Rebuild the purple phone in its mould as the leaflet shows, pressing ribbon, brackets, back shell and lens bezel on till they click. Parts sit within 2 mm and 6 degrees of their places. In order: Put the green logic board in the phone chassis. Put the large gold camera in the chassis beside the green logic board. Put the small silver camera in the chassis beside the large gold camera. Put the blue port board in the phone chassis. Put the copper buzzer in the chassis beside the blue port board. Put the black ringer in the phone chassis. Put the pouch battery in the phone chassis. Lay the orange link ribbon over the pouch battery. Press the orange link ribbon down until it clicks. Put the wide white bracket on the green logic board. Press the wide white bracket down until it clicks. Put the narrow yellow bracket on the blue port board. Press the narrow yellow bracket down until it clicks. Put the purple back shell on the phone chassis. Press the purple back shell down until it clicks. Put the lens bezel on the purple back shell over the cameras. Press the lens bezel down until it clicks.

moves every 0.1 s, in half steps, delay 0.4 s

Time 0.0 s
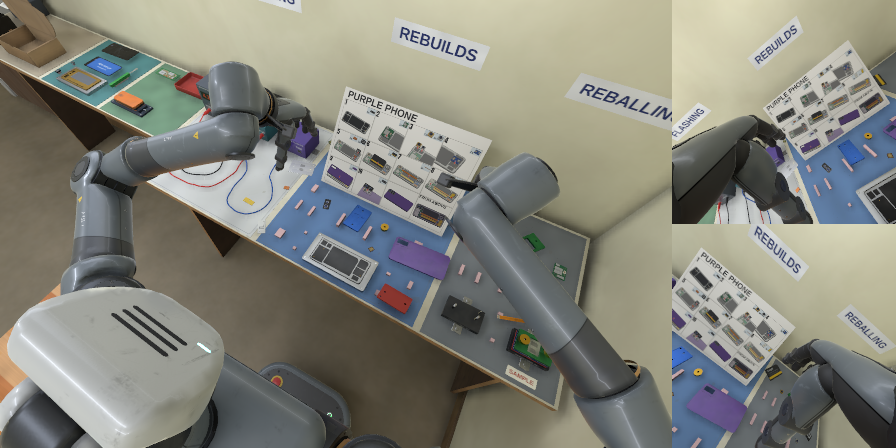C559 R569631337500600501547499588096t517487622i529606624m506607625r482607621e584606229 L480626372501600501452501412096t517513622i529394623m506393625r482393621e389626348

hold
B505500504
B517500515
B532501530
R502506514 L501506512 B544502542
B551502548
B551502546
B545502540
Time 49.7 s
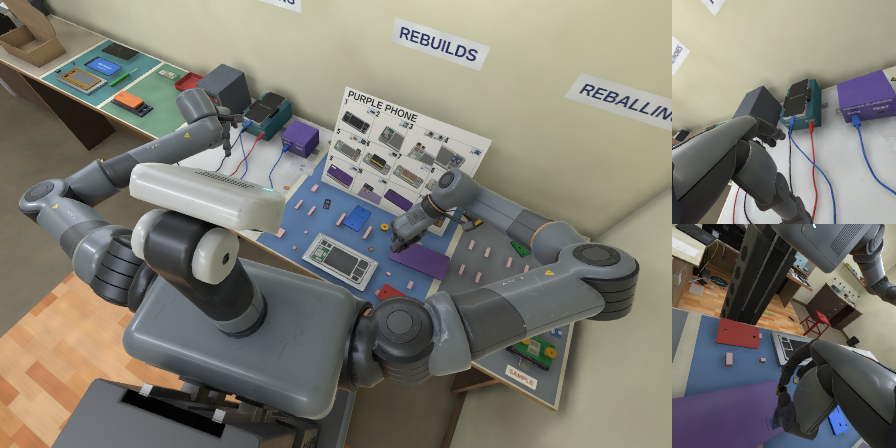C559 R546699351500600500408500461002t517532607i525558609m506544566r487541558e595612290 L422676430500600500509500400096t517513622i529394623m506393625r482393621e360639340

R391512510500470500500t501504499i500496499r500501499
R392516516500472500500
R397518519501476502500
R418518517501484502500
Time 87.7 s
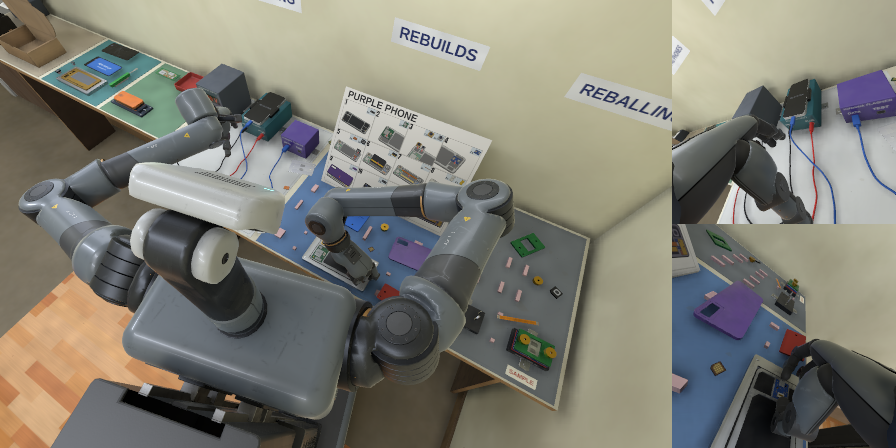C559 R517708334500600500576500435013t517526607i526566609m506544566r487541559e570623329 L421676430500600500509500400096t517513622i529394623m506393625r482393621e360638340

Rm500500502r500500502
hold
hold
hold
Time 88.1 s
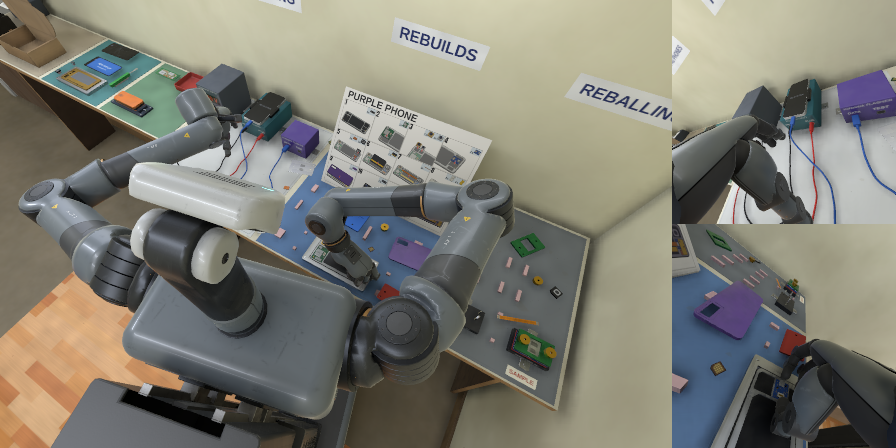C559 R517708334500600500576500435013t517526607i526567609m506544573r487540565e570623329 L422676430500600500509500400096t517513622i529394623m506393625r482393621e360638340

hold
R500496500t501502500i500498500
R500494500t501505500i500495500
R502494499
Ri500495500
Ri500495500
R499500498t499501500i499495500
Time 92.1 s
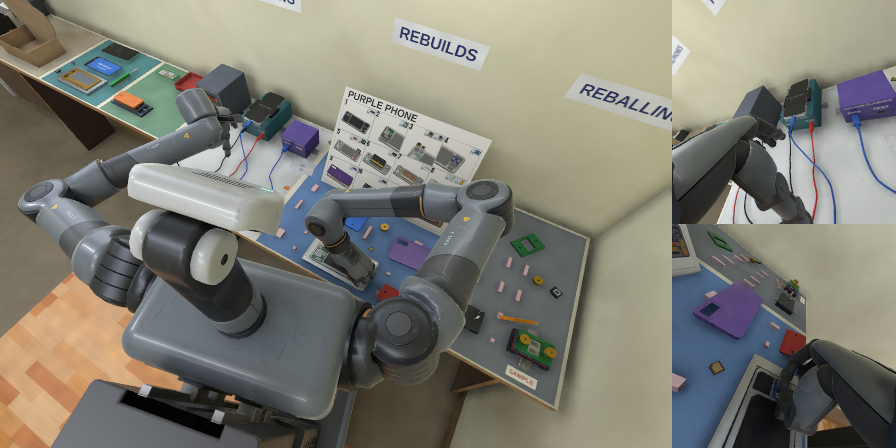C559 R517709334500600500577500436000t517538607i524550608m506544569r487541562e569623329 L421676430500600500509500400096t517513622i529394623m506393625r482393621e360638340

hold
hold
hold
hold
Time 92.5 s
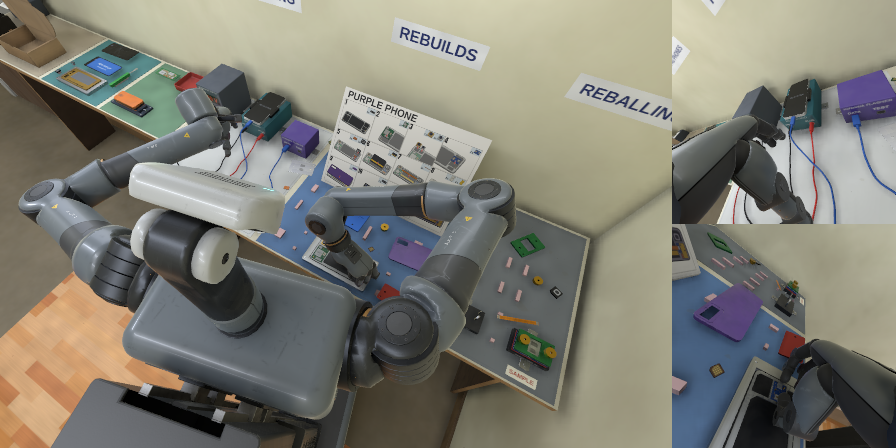C559 R517707334500600500577500436005t517531608i525562609m506544575r487540567e570623329 L422676430500600500509500400096t517513622i529394623m506393625r482393621e360638340

hold
Lm500501500
Lm500515500r501508501
Lm500547486r503537497
Li500501500m500556466r505563472
Lm500544454r504557453
Lm500520463r502530451
hold
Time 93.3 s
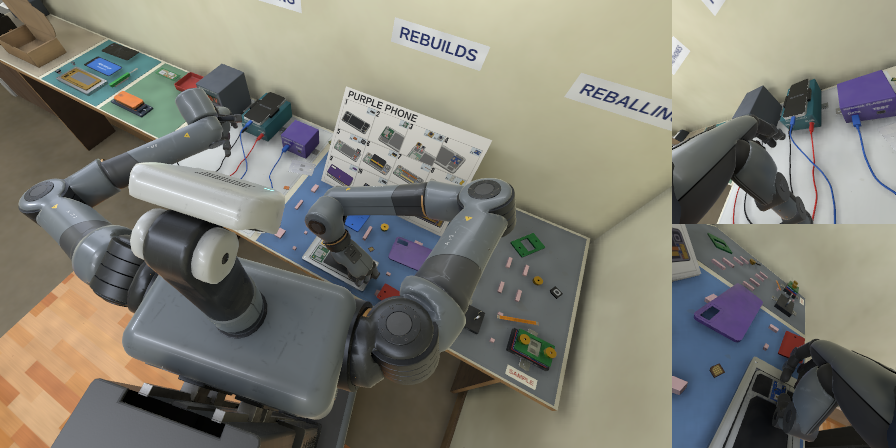C559 R517707334500600500577500436006t517530607i525563609m506544575r487540567e570622329 L422676430500600500509500400096t517513622i529394623m506396625r482394621e360638340

hold
Lr500500496
R499494498 L504502499t500495502i499510502
R499484498 L507504496t500489502i498516500
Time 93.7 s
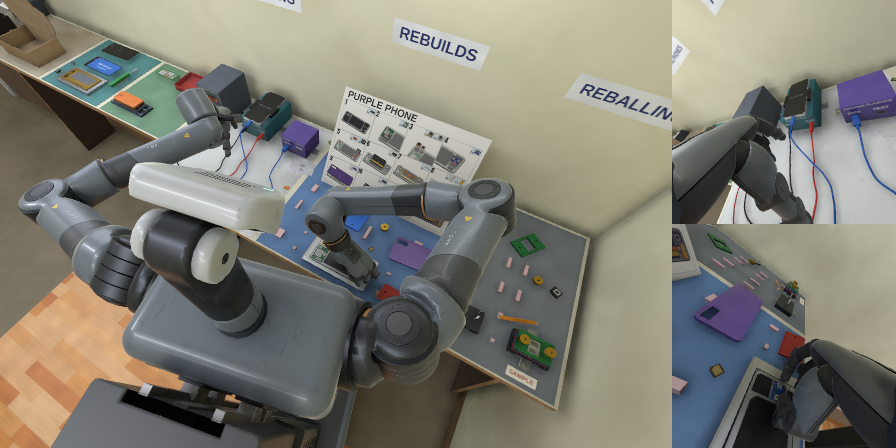C559 R517707334500600500577500436006t517530607i525563609m506544575r487540567e570622329 L422676430500600500509500400071t517513622i529395624m506454581r487460579e360638340

R510470499500506500500 L514506492i499515498
R529458499500514500500 L520510489t500490500i499512492
R550452495500524500500 L528512487t500491496i499511486
R568450493500534500500 L537516484500502500500t500490491i499511487
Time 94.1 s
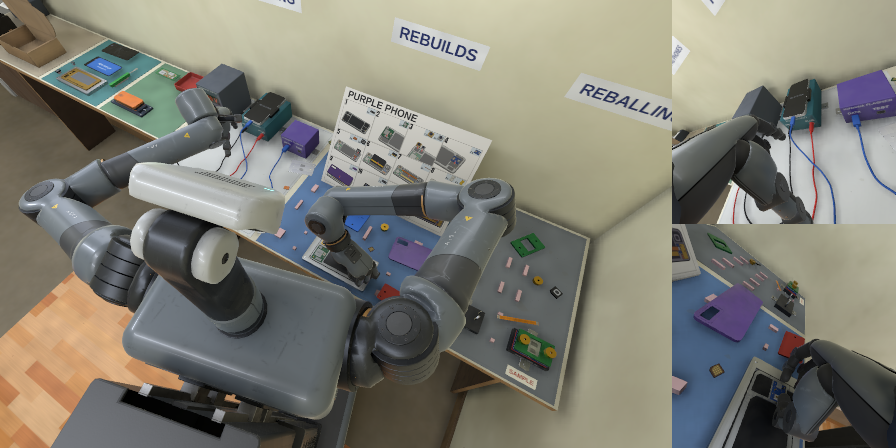C559 R517707334500600500577500436006t517530607i525563609m506544575r487540567e570622329 L422676430500600500509500400069t517512622i529397624m506456575r487460567e360639340

R580454491500540500500 L541518481500504500500t500487486i499511492
R587458492500542500500 L539520482t500488487i499510497
R589460491500540500500 L537520482500502500500t500489491i499511499
R589462493499540498500 L537522482500504500500t500490496i499505499
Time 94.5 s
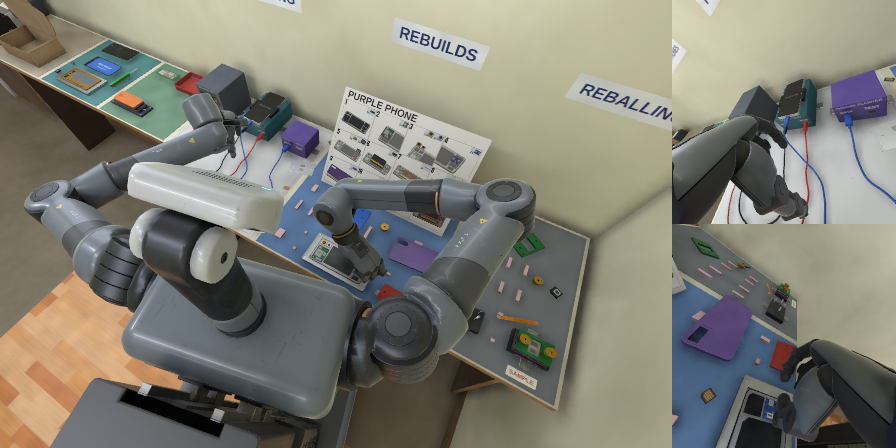C559 R523698334500600500570500429006t517530607i525563609m506544575r487540567e576617323 L426678428500600500509500400045t517499623i527417617m506456575r487460567e361641341

R589466493499538498500 L537520482500504500500t500490499i499505500
R591468491500536500500 L537520482500504500500t500495500i500502500m500500499
R591472491500534500500 L537522482500504500500t501493498i499509496m500500497r500500498
R593474492499534498500 L537524482500504500500t500501500i500502500m500500499r500500499
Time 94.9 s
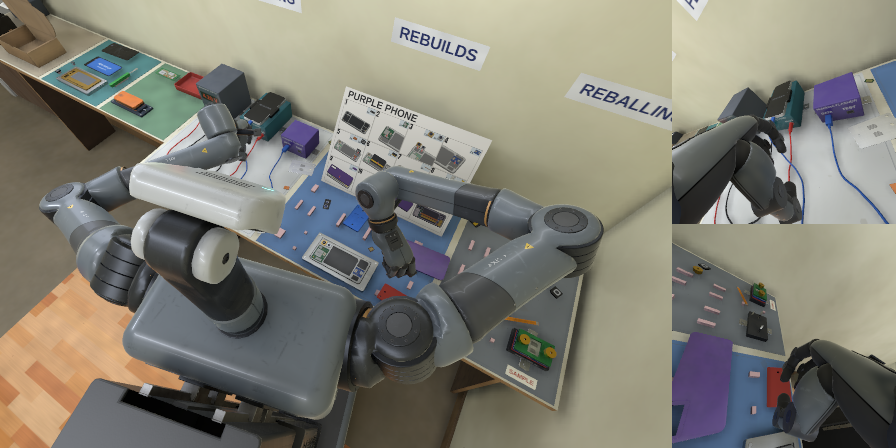C559 R541689332499600501545501411006t517530607i525563609m506544575r487540567e590610303 L434682424500600500507500400024t517483609i526431609m506456575r487460567e364645343

R593476492499532498500 L537524482500504500500t500498500m500500501
R593478492500528500500 L537524482500504500500t499499501r500500501
R585482494500520500500 L535524485t500498500i500502500m500500501
R571488494499514498500 L533526485500504500500t501490496i499510495m500500497r500499498
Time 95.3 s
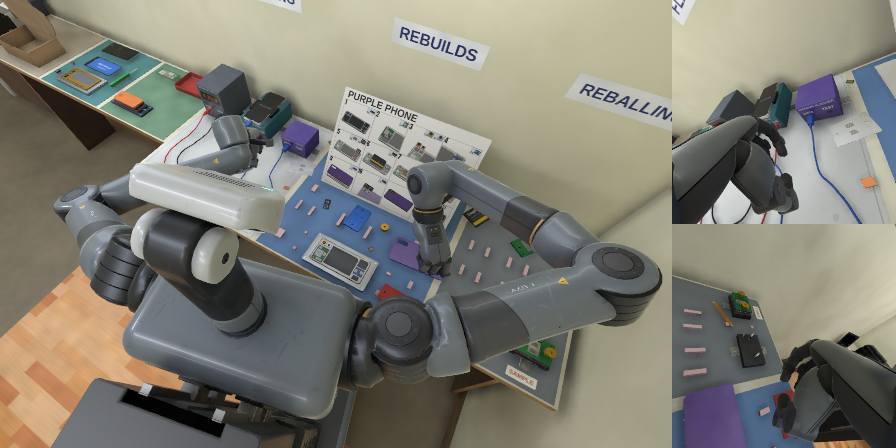C559 R561681330499600501519501402006t517530607i525563609m506544575r487540567e595606285 L442687420500600500503500400012t517474607i526436608m506456574r487460567e367649345

R553494497499508498500 L533528485t500499500i500499500m500500499r500499500e514514507
R537498499e498492494 L533530483500504500500m500500501r500500501
R520500499 L529530486500504500500m500500502
L528534487499504498500
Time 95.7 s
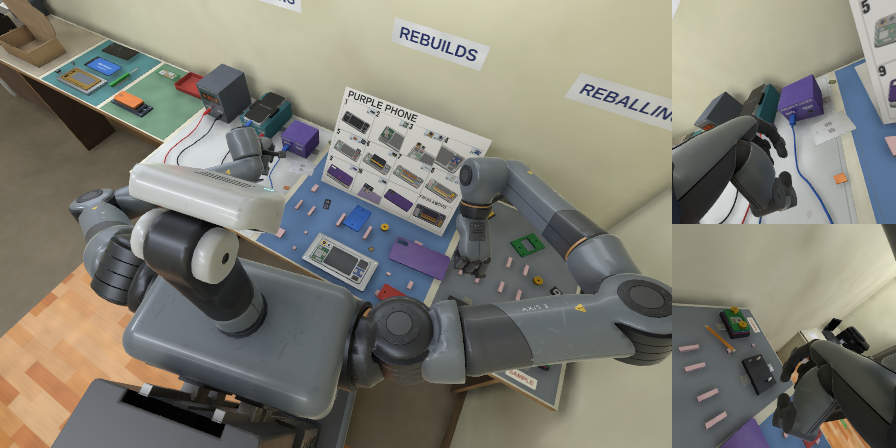C559 R581676329499600501498501400006t517530607i525563609m506544575r487540567e596604274 L450692417500600500501500400009t517472608i525437609m506456575r487460566e371654346

L520532489
L513526493502502499500
R500498500 L507520496
L502512499
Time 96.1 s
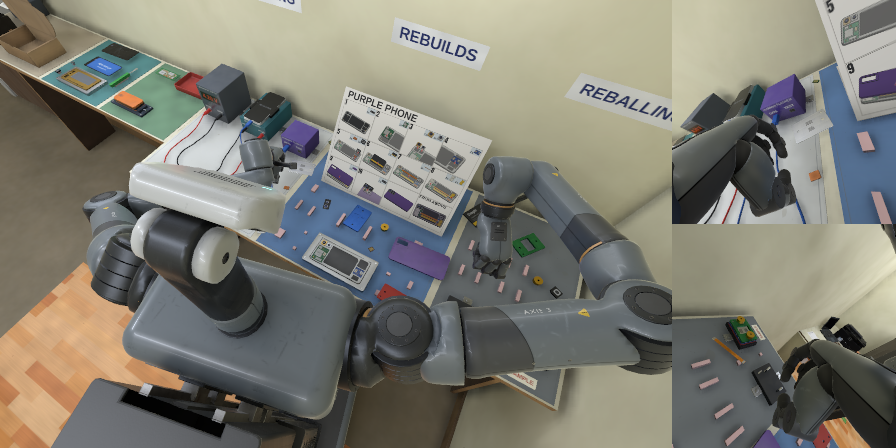C559 R590676328500600500495500400006t517530607i525563609m506544575r487540567e596603272 L458699413500600500498500400007t517470607i525437608m506456575r487460567e375658348

L500506500
hold
hold
hold
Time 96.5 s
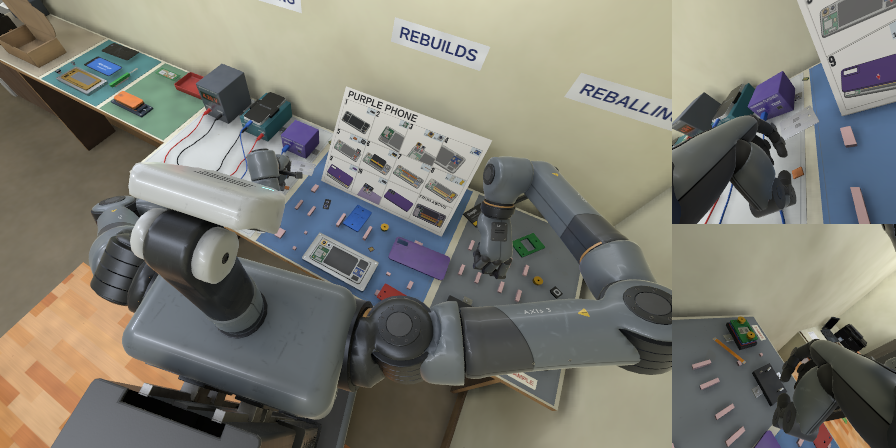C559 R590676328500600500495500400006t517530607i525563609m506544575r487540567e596603272 L461704412500600501496501400008t517471608i525436609m506456575r487460567e377661347

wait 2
L499510498
L499522498
L499526498
L499524498
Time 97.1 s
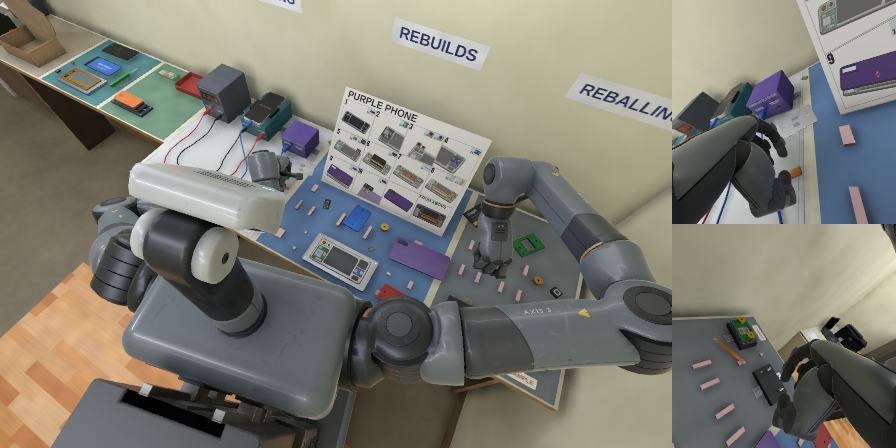C559 R590676328500600500495500400006t517530607i525563609m506544575r487540567e596603272 L461705412500600500496500400008t517471608i525436609m506456575r487460567e377661347

L500518500
L500512500
L500508500
L499506498498500501500
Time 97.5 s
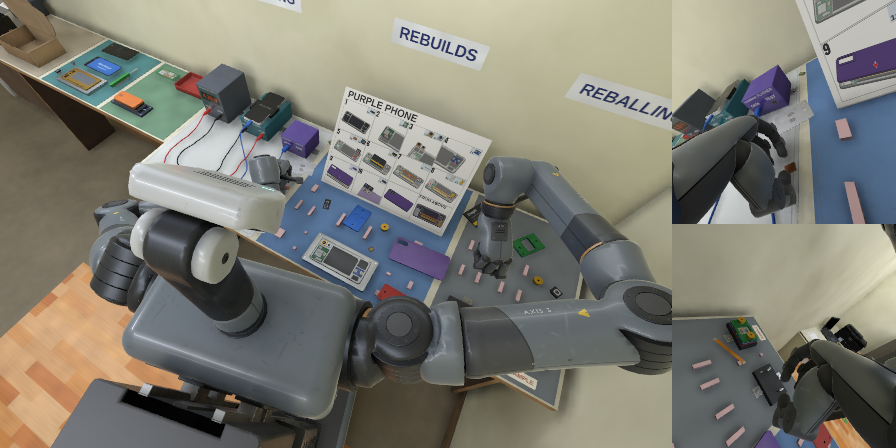C559 R590676328500600500495500400006t517530607i525563609m506544575r487540567e596603272 L461710411500600500496500400008t517471608i525436609m506456575r487460567e377663346

hold
hold
L500502500t500497501i500502501
L500498500t500495501i499504501
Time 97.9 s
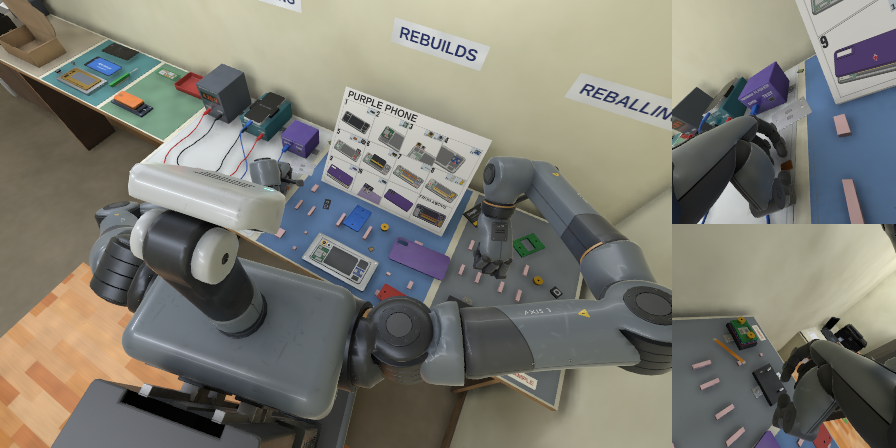C559 R590676328500600500495500400006t517530607i525563609m506544575r487540567e596603272 L461712411500600501496501400008t517471607i526436609m506456575r487460567e378664346

hold
Lt500497500i499505500
Lt500498500i499505500
Li499505500
Lt500498500i499505500
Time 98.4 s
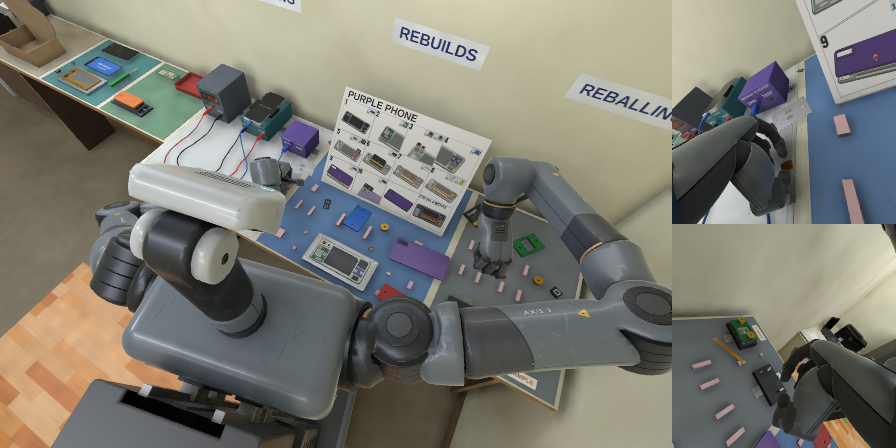C559 R590676328500600500495500400006t517530607i525563609m506544575r487540567e596603272 L461711411500600500496500400006t517469608i525438609m506456575r487460567e378663346

Lt500500499i500502499r500500499
Lt501498498i500503497m500500498r500500497
Li500503497m500500497
Lt501495498i500504498r500500497
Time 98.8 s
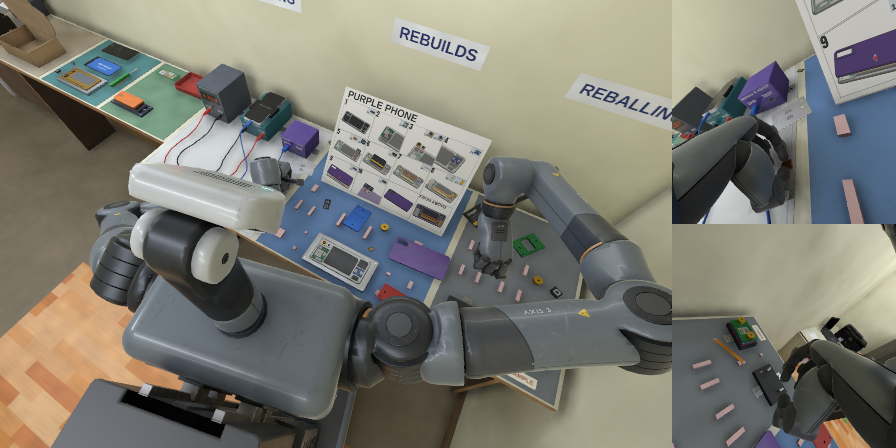C559 R590676328500600500495500400006t517530607i525563609m506544575r487540567e596603272 L461711411500600500496500400000t517466608i525443610m506456575r487460567e378663346

Lm500500497r500500497
Lm500500497r500500497
L500492500m500500497r500500497
L501484498500502500500
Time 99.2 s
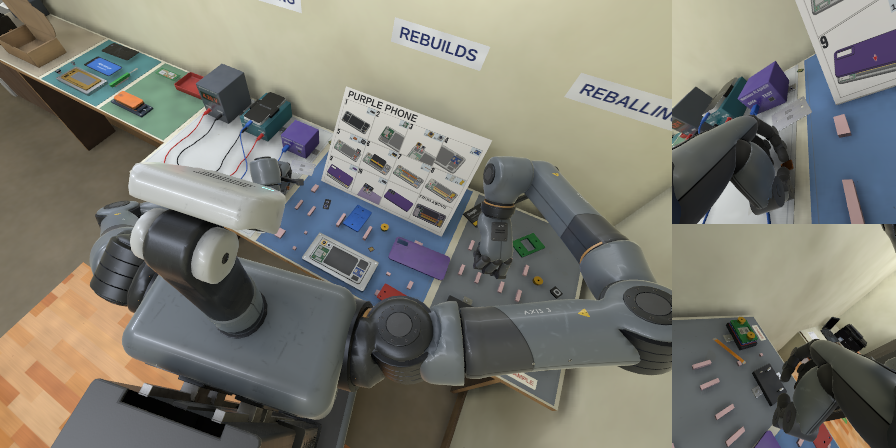C559 R590676328500600500495500400006t517530607i525563609m506544575r487540567e596603272 L461711411500600500496500400000t517466607i525444609m506456573r487460565e378663346

L504474493500510500500m500500497r500499497
L511468485500520500500
L521466470500536500500e478472502
L530470457499552498500m500500498r500499499e473466499
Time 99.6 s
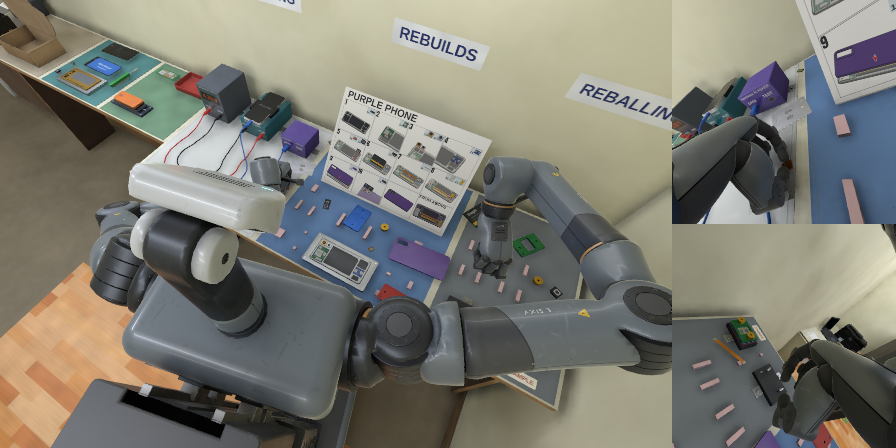C559 R590676328500600500495500400006t517530607i525563609m506544575r487540567e596603272 L461711411500600500496500400000t517466608i525444609m506456570r487460561e378663346

L535476445499564498500e472466497
L540480438499572498500e475464498
L543484435499578498500
L545486436499578498500
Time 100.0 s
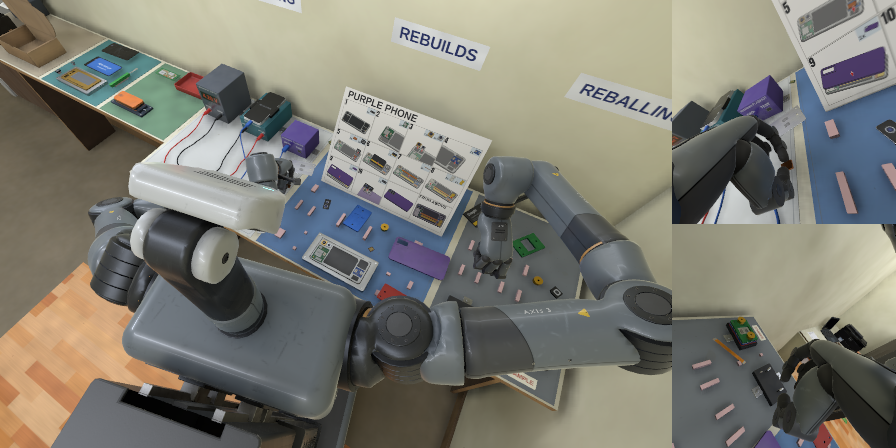C559 R590676328500600500495500400006t517530607i525563609m506544575r487540567e596603272 L464705408500600500481500402000t517466608i525444609m506456567r487459559e375660346

L545490435499578498500
L543492435500578500500
L544492437498578501500
L545494435498578499500
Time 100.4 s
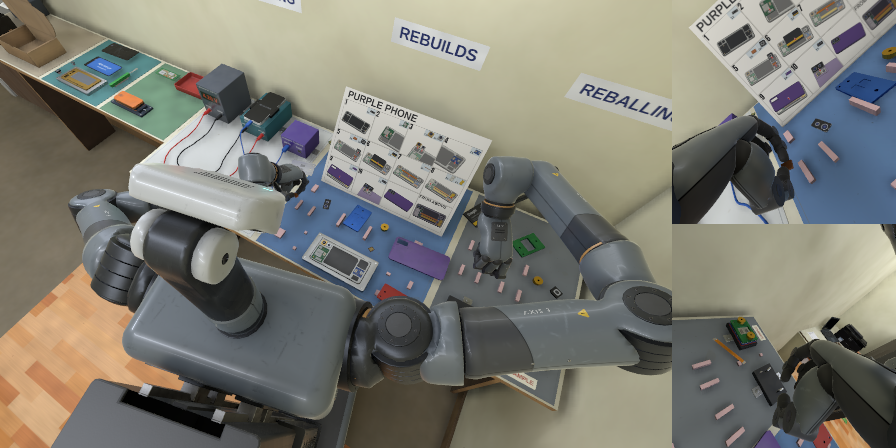C559 R590676328500600500495500400006t517530607i525563609m506544575r487540567e596603272 L472700395500600500434500425000t517466608i525444609m506456566r487458558e370652346

L545496435498578499500
L545498435498578499500
L545498435498578499500
L545498436500578500500
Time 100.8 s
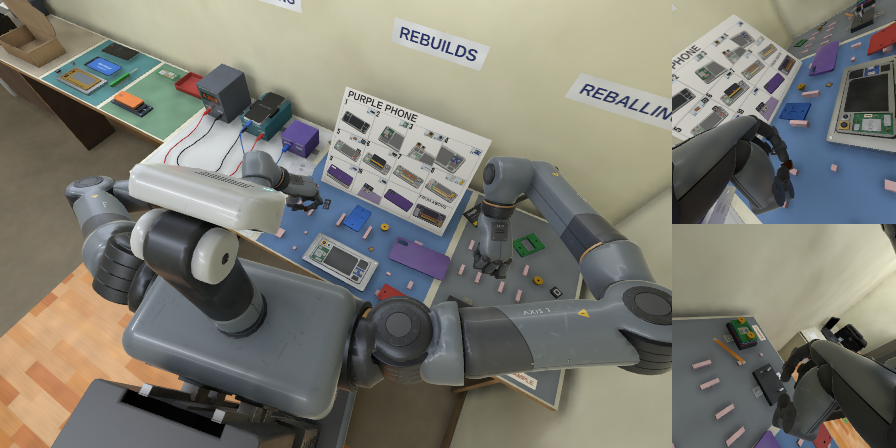C559 R590676328500600500495500400006t517530607i525563609m506544575r487540567e596603272 L481698381499600501404499474000t517466608i525444609m506456566r487458558e372646351

L543500435500578500500
L543502435498578501500
L543502435498578501500
L545504436499578498500
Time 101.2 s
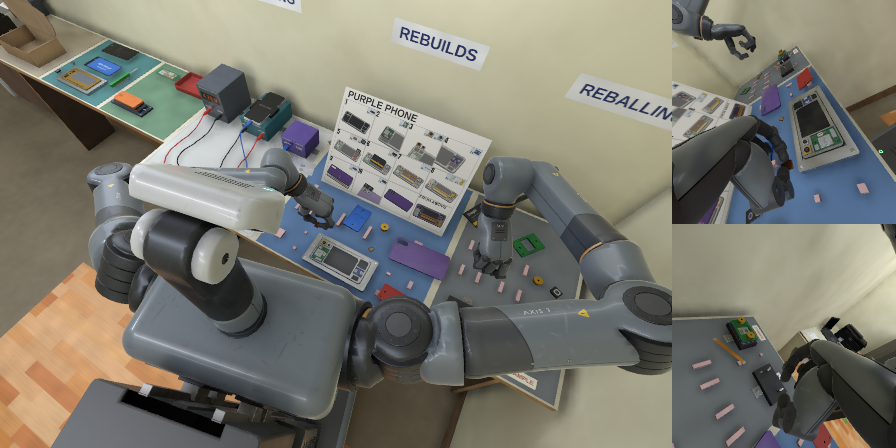C559 R590676328500600500495500400006t517530607i525563609m506544575r487540567e596603272 L491698367500600500405500531000t517466608i525444609m506456566r487458558e382646359

L545506436499576498500
L543508435500576500500
L543510435500576500500
L542512439500574500500e614496493
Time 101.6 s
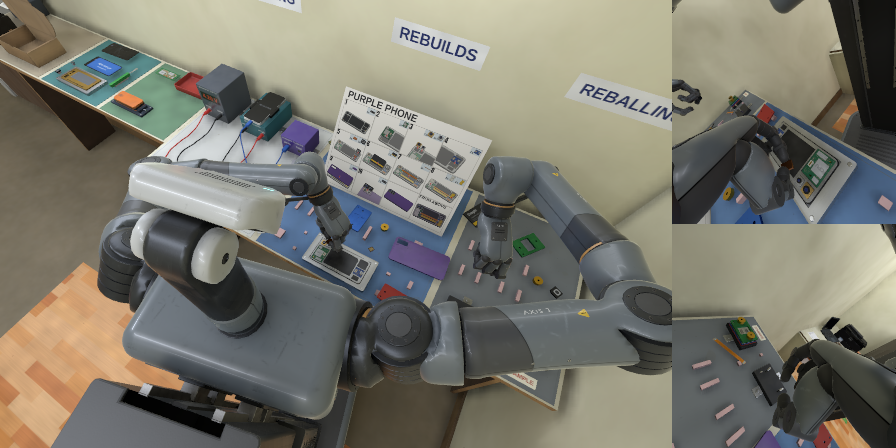C559 R590676328500600500495500400006t517530607i525563609m506544575r487540567e596603272 L501698352499600500438500579000t517466608i525444609m506456566r487458558e400649367

L534514450500560500500e594494488
L523516463500544500500e567498487
L513514480499526498500
L506510490499512498500
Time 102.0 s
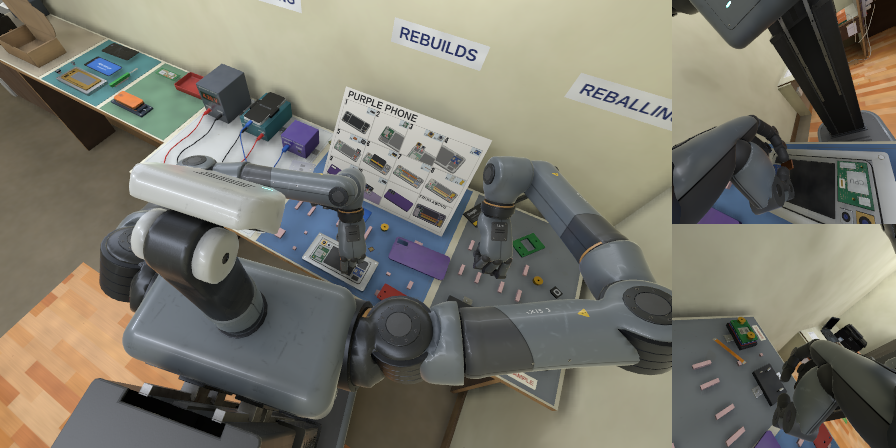C559 R590676328500600500495500400006t517530607i525563609m506544575r487540567e596603272 L510700338500600500492500600000t517466608i525444609m506456566r487458558e425651369

L501506498
L500504500
hold
hold
